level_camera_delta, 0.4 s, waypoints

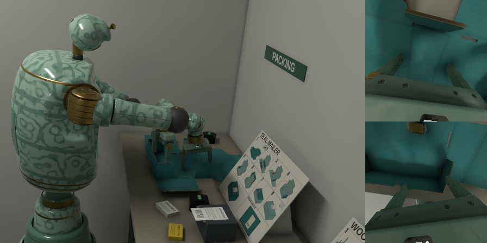R -19 780 1701, -3 100 3, 55 4 -84, 96. L 147 845 1766, 15 99 3, -96 16 -21, 109. Base. Camera 869, 3 34 94, 100 -10 0

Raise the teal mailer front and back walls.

R503511499498500498500 L499508500500499499501 B500500500
